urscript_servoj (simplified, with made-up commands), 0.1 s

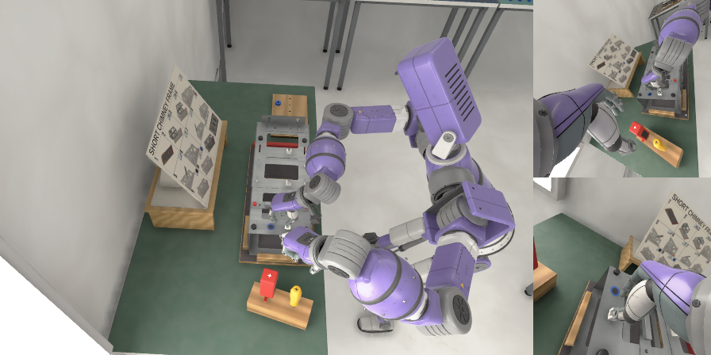R joints 118 -2 -87 83 53 -98 94, 539 124 177, -1 0 -100, 97 -22 -1, 13, tips 15 28 124, 15 68 126, 6 43 74, -10 40 66. L joints 137 66 -70 79 110 -95 -26, 498 353 393, 0 0 -100, -68 73 0, 60, tips 15 -9 124, 24 -84 125, 6 -84 125, -10 -40 66. Torso joints 404. Base. Camera 580 769 1211, 1 -62 -78, -100 -5 3
right: servoj([2.0658, -0.0381, -1.5117, 1.4473, 0.9259, -1.7021, 1.6472])
right: rq_move(221)
right: set_thumb([0.015, 0.028, 0.124])
right: set_index([0.015, 0.068, 0.126])
right: set_middle([0.006, 0.043, 0.074])
right: set_ring([-0.010, 0.040, 0.066])
left: servoj([2.3877, 1.1591, -1.2208, 1.3780, 1.9198, -1.6591, -0.4457])
left: rq_move(96)
left: set_thumb([0.015, -0.009, 0.124])
left: set_index([0.024, -0.084, 0.125])
left: set_middle([0.006, -0.084, 0.125])
left: set_ring([-0.010, -0.040, 0.066])
set_torso([0.404])
set_base([0.000, 0.000, 0.0000])

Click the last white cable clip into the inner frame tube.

right: servoj([2.0633, -0.0383, -1.5504, 1.4428, 0.9318, -1.6693, 1.6646])
right: rq_move(218)
right: set_thumb([0.015, 0.027, 0.124])
right: set_index([0.014, 0.067, 0.126])
right: set_ring([-0.010, 0.041, 0.066])
left: servoj([2.3854, 1.1564, -1.2222, 1.3727, 1.9191, -1.6575, -0.4491])
left: rq_move(95)
left: set_middle([0.006, -0.085, 0.125])
set_base([0.000, 0.000, 0.0001])
